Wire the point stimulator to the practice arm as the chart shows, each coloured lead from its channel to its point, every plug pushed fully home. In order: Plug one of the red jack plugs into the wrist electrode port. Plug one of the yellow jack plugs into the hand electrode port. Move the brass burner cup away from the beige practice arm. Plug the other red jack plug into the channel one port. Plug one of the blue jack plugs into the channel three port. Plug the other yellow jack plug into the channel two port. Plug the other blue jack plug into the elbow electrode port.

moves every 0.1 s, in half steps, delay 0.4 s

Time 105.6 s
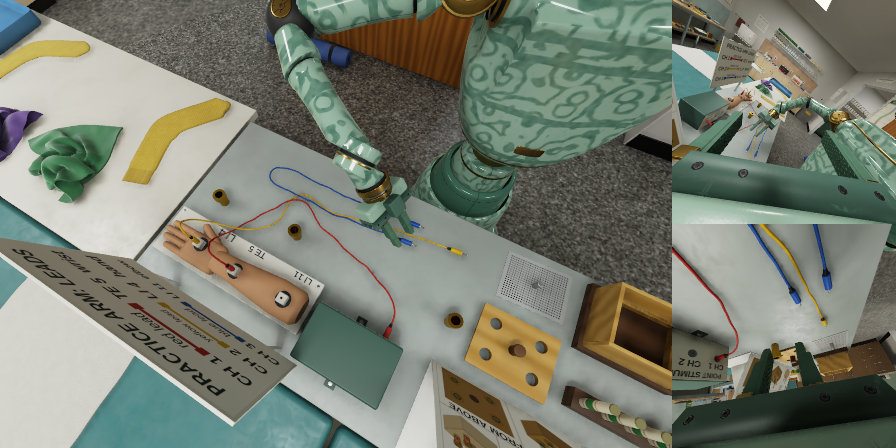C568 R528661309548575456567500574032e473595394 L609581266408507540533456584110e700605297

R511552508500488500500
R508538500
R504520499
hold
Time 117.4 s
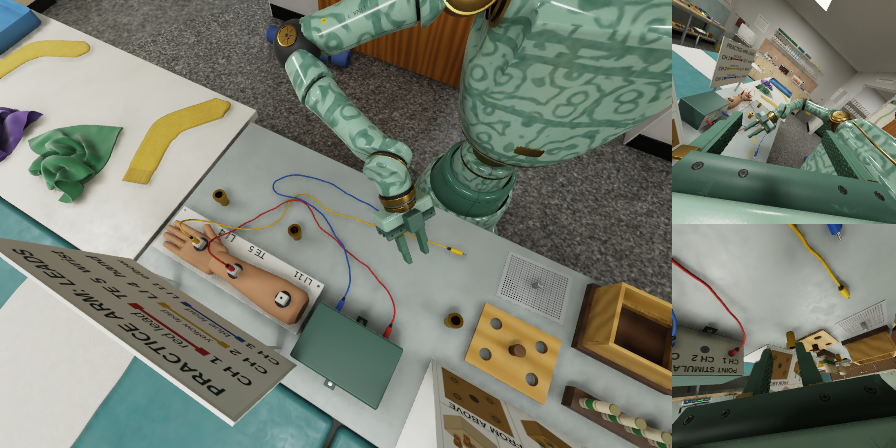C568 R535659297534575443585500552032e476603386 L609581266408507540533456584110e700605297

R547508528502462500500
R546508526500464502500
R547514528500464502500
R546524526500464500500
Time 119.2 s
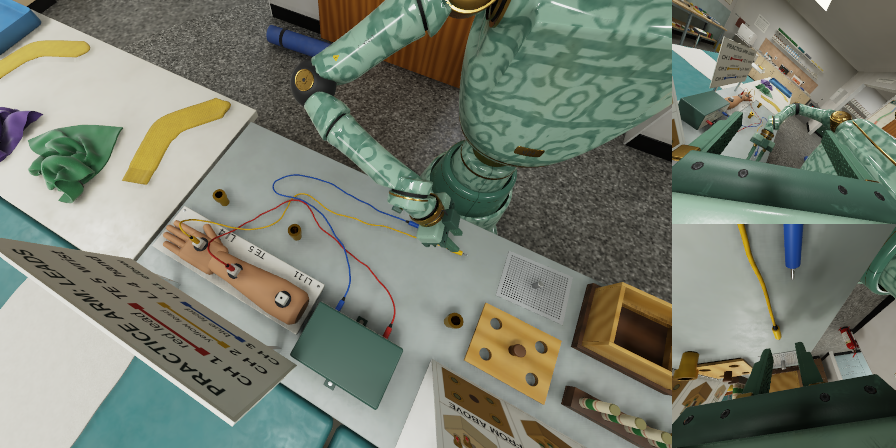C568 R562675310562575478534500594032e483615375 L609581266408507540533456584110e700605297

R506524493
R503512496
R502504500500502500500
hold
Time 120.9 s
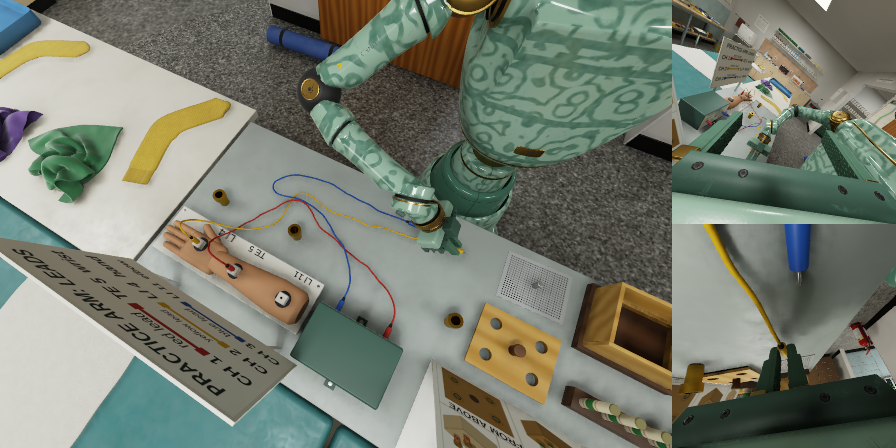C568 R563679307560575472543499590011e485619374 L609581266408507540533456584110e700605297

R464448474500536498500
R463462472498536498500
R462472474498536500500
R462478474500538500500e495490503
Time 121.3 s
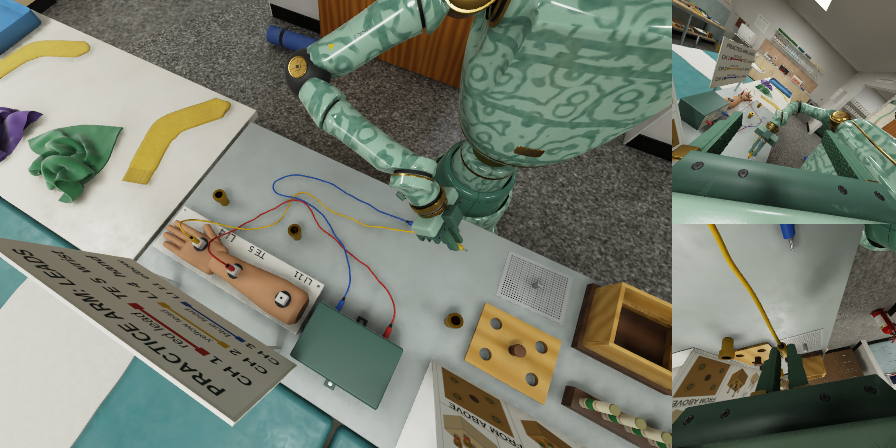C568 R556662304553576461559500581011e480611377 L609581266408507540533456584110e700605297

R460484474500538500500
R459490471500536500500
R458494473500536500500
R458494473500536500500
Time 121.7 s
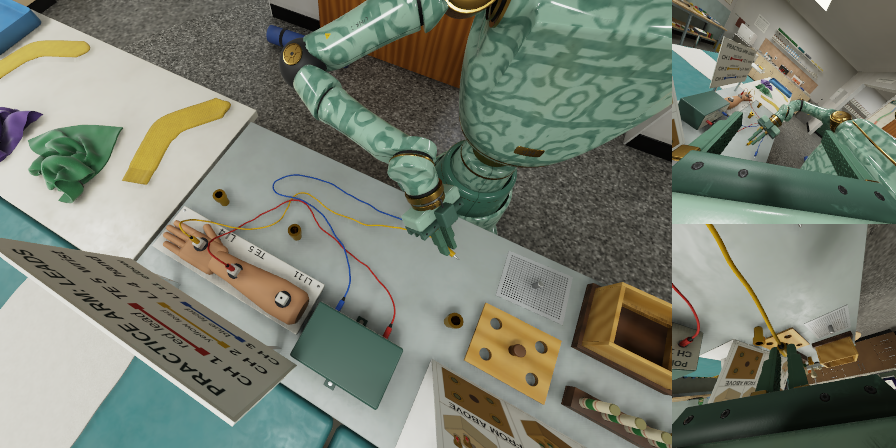C568 R549654298541575448578500562011e478607380 L609581266408507540533456584110e700605297

R458494473500538500500
R458498475500538500500
R458498475498536500500
R458500475498536500500
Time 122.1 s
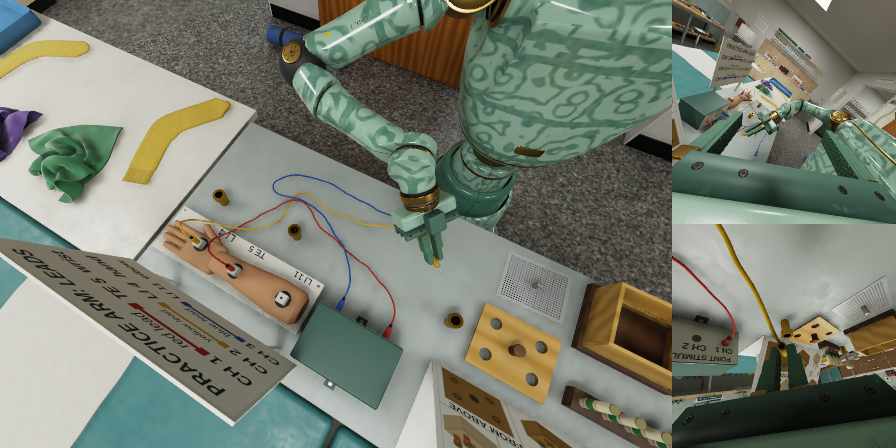C568 R539652292525575439592500538011e478607380 L609581266408507540533456584110e700605297

R458500475500538500500
R458502475500538500500
R458502475500536500500
R458504477500536500500
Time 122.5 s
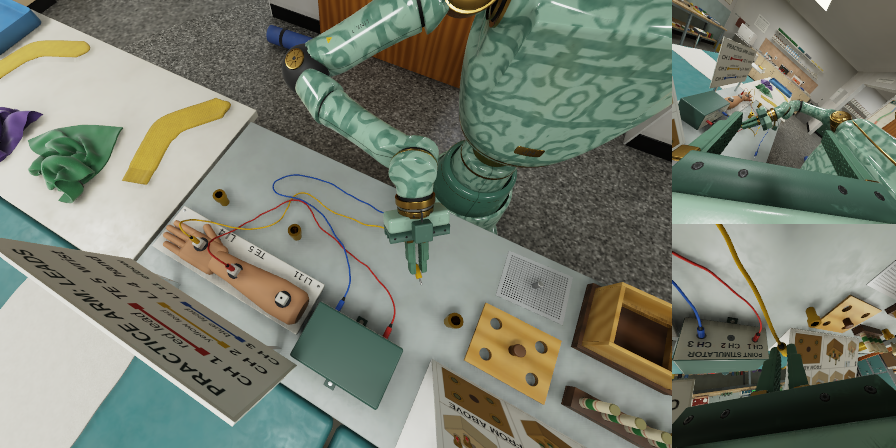C568 R530652287508575434599500512011e479609378 L609581266408507540533456584110e700605297

R458504477500536500500
R458508477500536500500
R458512477500536500500e516516473
R460522476500534502500e518516473
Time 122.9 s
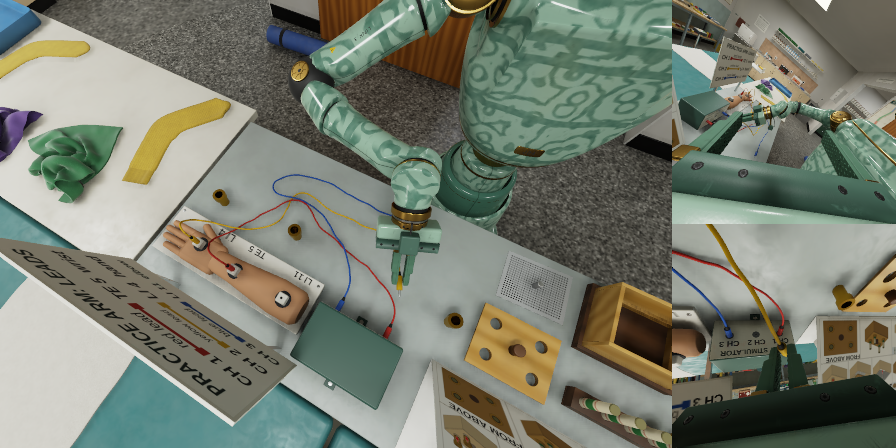C568 R521653281490575434599500484011e482613375 L609581266408507540533456584110e700605297

R464530476500528502500
R475532483500520500500
R486528489498510500500
R495516495
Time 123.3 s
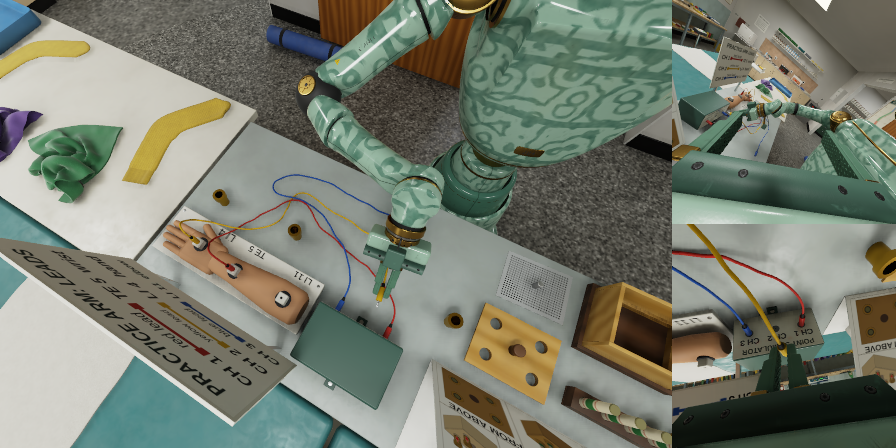C568 R511656276470574440590500456011e486618368 L609581266408507540533456584110e700606296

R498506500500500500500
hold
hold
hold
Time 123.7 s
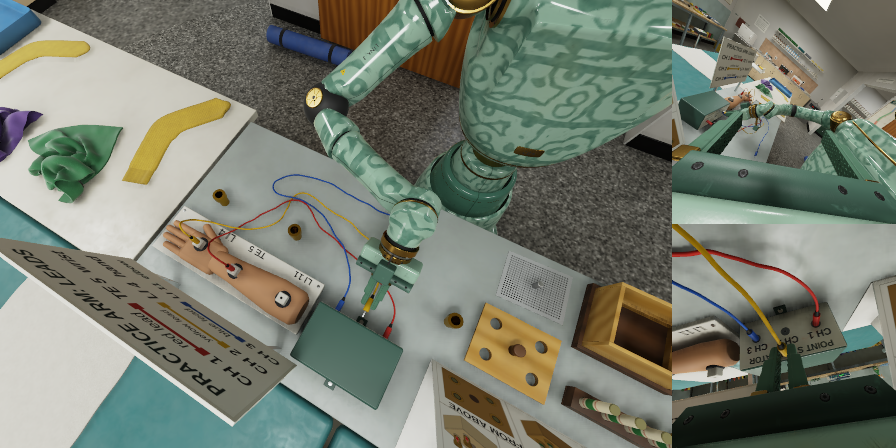C568 R507661273464574443585500447010e489620366 L609581266408507540533456584110e700605296

R500510498
R500524498
R501536496
R501538496
R501534496
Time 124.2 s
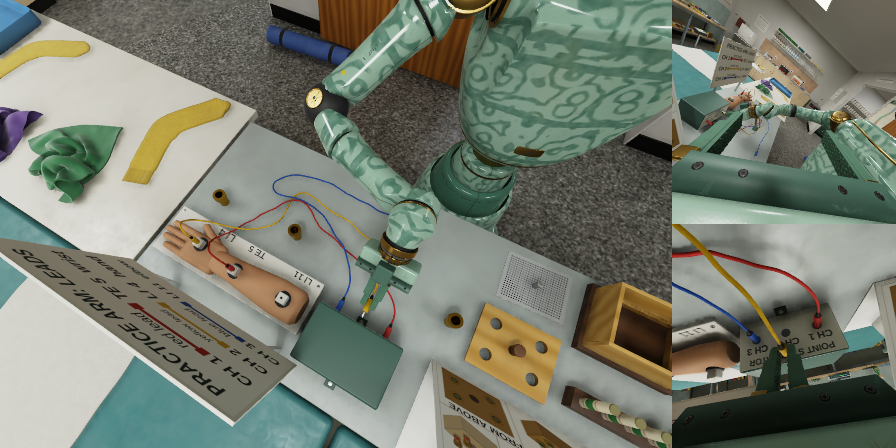C568 R507662273465574443585500447010e489620366 L609581266408507540533456584110e700606296

R500528498
R499518496
R497510495
R495502493
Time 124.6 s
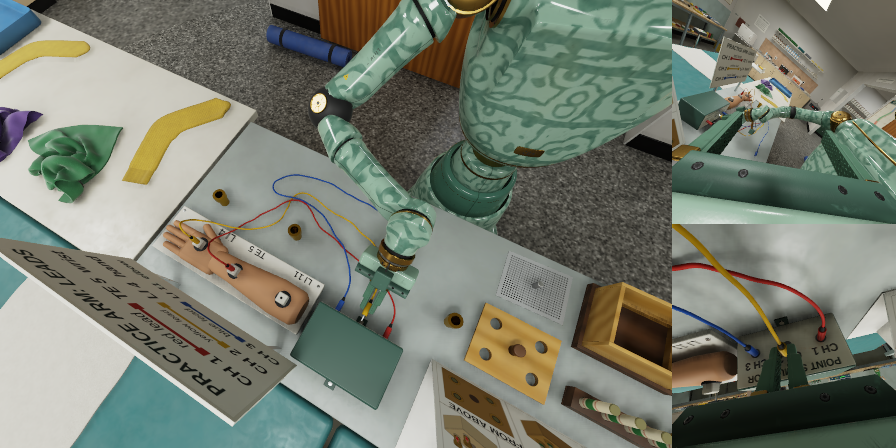C568 R506670272465574443585500447010e491623366 L609581266408507540533456584110e700606296

R496500491
R494498489
R494498489
hold
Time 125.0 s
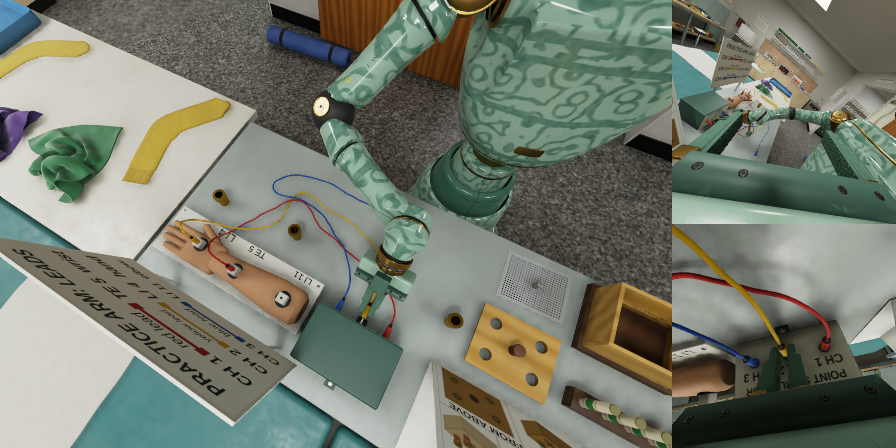C568 R506674271465574443585500447010e492624365 L609581266408507540533456584110e700605296

hold
hold
R494498491
R491498486
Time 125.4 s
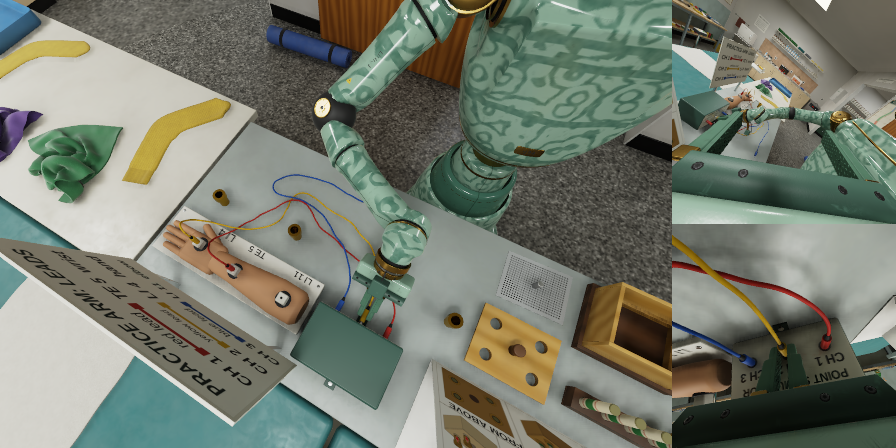C568 R505673269465574443585500447010e493624364 L609581266408507540533456584110e700605297

R489498482
R488500479
R487500481
hold
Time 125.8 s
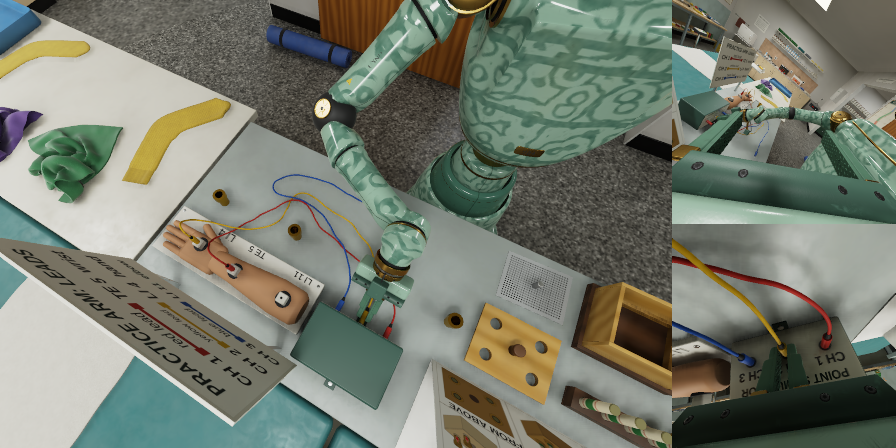C568 R505673268465575443585500448010e493624364 L609581266408507540533456584110e700606296

hold
hold
R496498497
R501498506
hold
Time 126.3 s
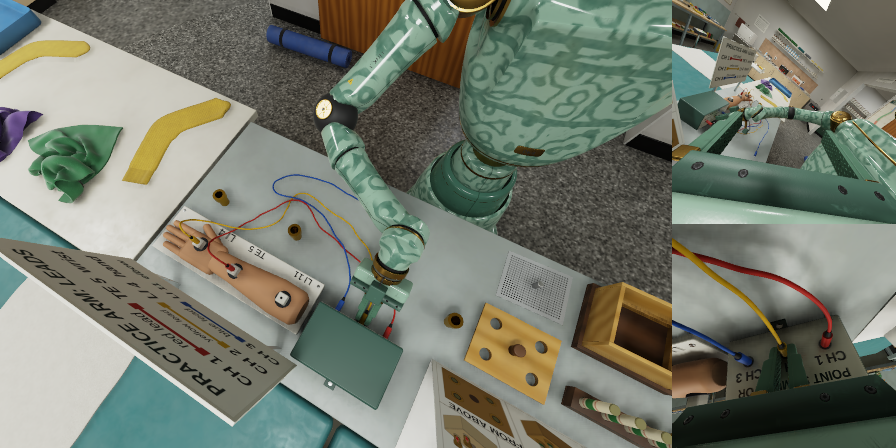C568 R504674267466575444585500448011e493624362 L609581266408507540533456584110e700606297

hold
hold
hold
R501498506500500500521
hold
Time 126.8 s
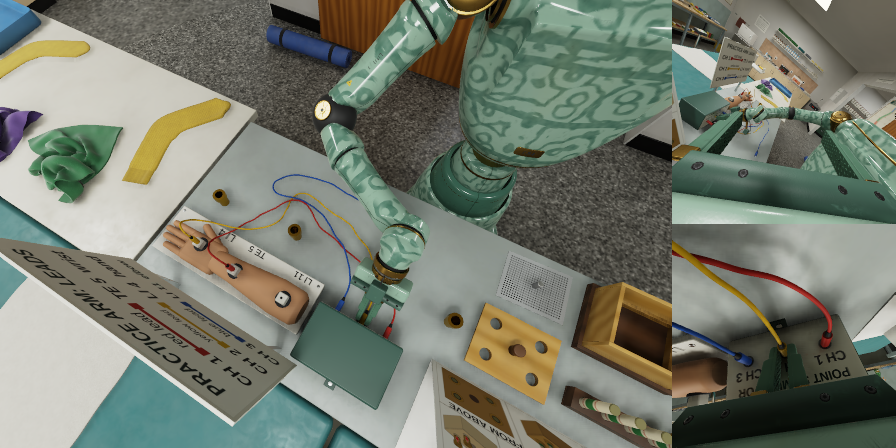C568 R504673267465574443585500448011e493624363 L609581265408507540533456584110e700606296

hold
hold
hold
hold
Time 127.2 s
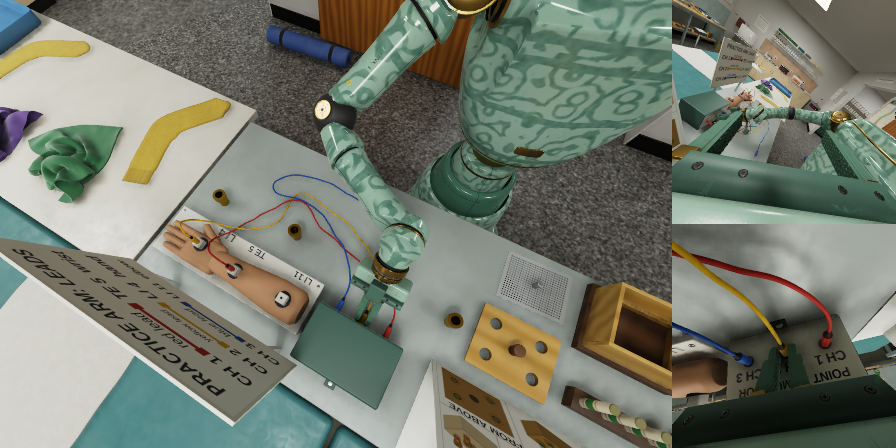C568 R504674267465574442585500448028e493624363 L609581265408507540533456584110e700606296

hold
R505486507
R511472516e489490506
R518456530500496500500e479482514
R522448541500490500500
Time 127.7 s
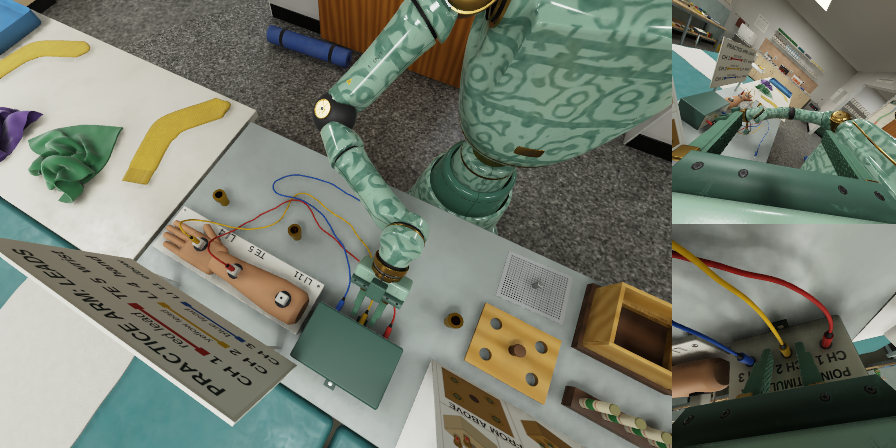C568 R504673268465574443585500448032e493624364 L609581266408507540533456584110e700606297

R523454546500478500500
R524468544502468500500
R522482541502464500500
R520490541500462500500
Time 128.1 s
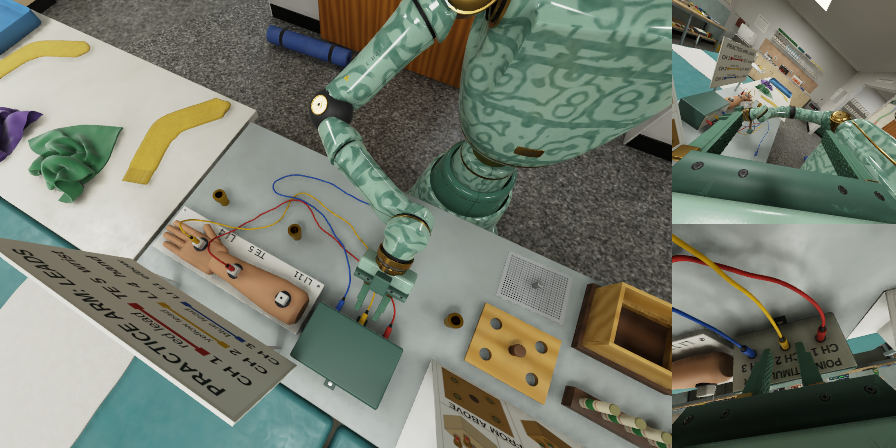C568 R507668271466574442586500449032e490622365 L609581266408507540533456584110e700606296

R520492541500460500500
R522494543500460500500
R522496543500462500500
R522496543500462500500
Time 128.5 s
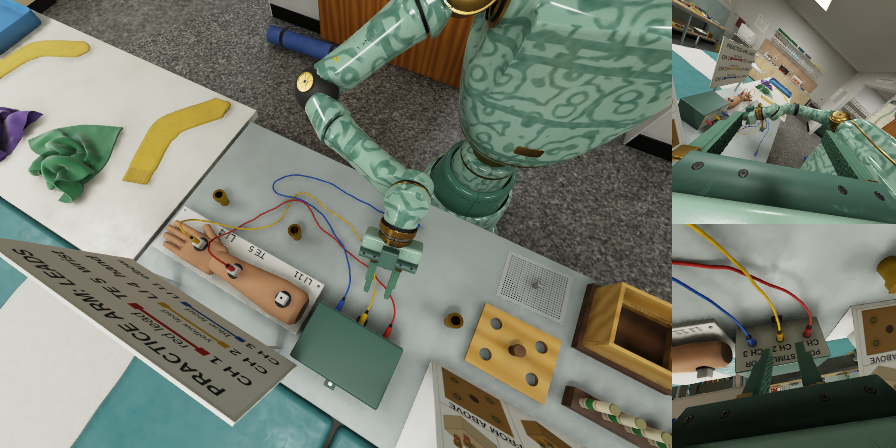C568 R512661280478574437594500467032e483616374 L609581266408507540533456584110e700606296

R521498545502462500500
R521500547502462500500
R521500547500462500500
R523500548500460500500
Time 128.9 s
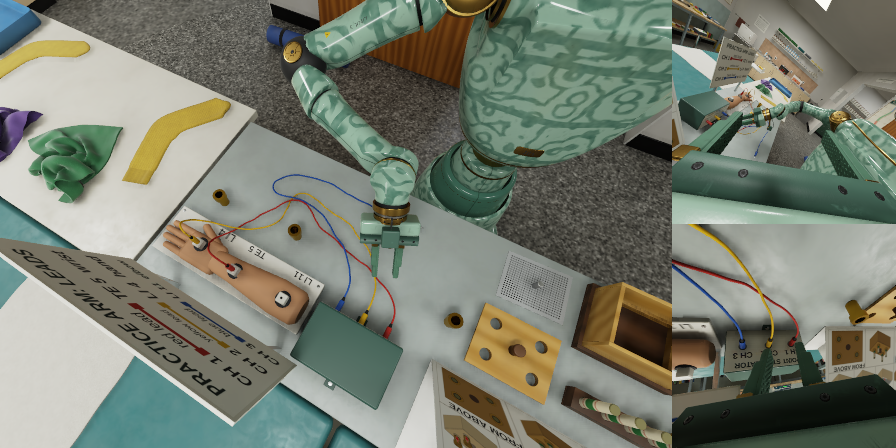C568 R516659288497574433600500495032e478607384 L609581266408507540533456584110e700606296

R521500547500462500500
R521500547500462500500
R521500547500462500500
R521500549500462500500
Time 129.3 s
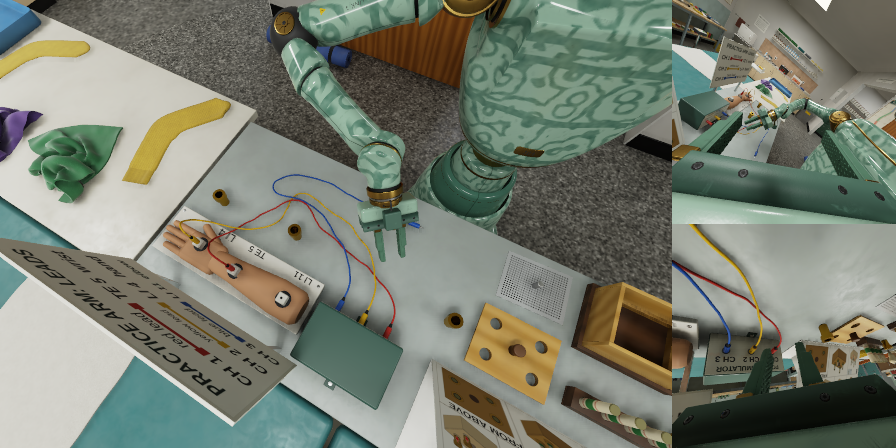C568 R521659298515575435597500523032e474599391 L609581266408507540533456584110e700606296

R521502549500462500500
R521504549500462500500
R519508549500462500500
R520510551500460502500
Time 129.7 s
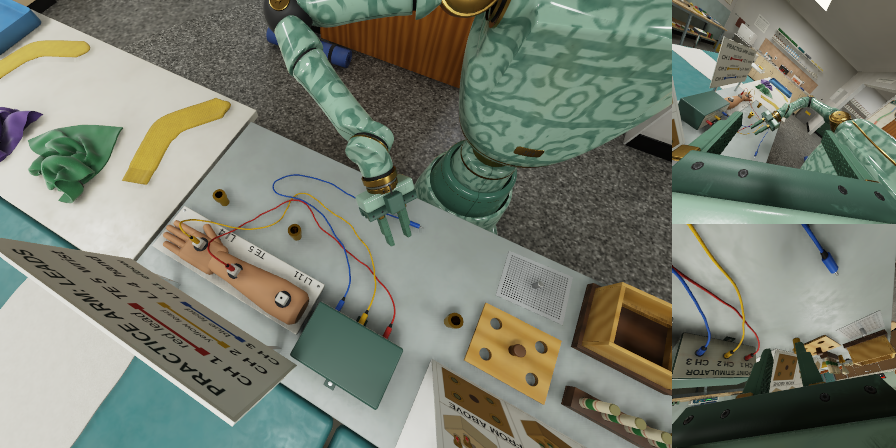C568 R525659308532575442587500549032e473591397 L609581266408507540533456584110e700606296

R520516551500460502500
R521524549502462500500
R521542537500470500500
R522556525500478500500
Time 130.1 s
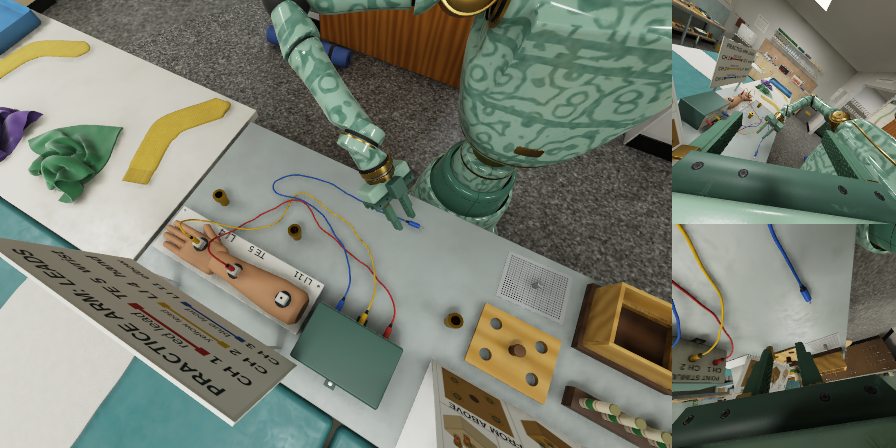C568 R530660318547575454570500571032e472587400 L609581266408507540533456584110e700606296

R516552511500488500500
R510538502
R504520499
hold
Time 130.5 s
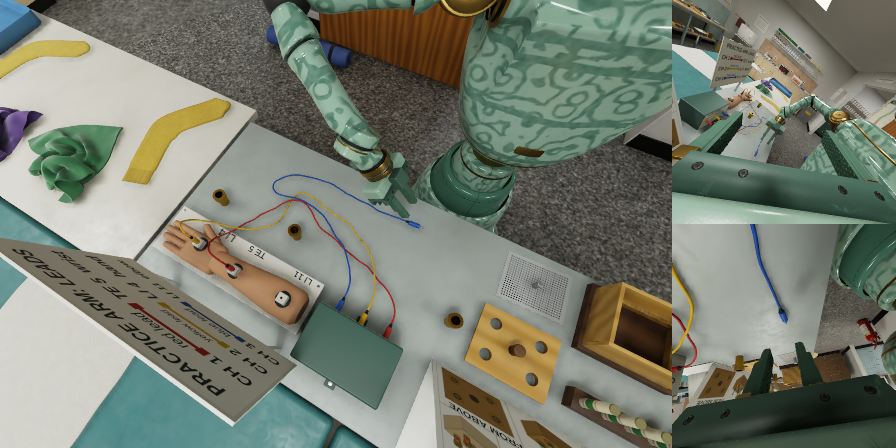C568 R534666328557575468549500587032e473588400 L609581266408507540533456584110e700606296

hold
hold
hold
R506506493
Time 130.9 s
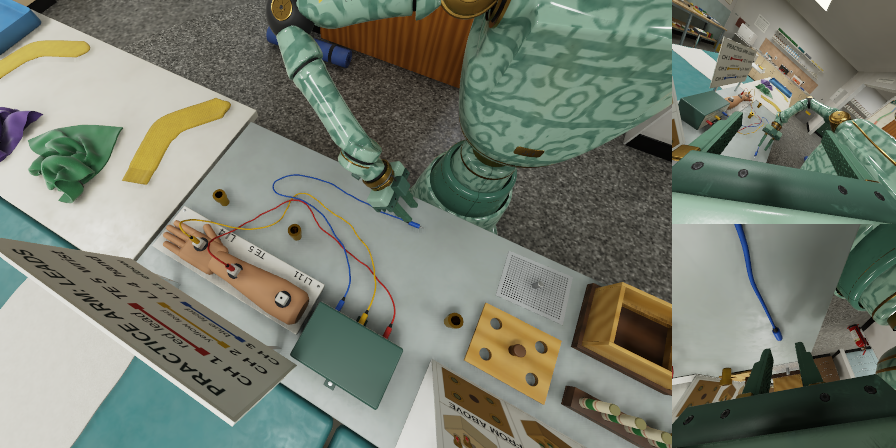C568 R537675329559575471544500590032e473594397 L609581266408507540533456584110e700606296

R509514484
R512524482
R511530488
R509532494
R505526497
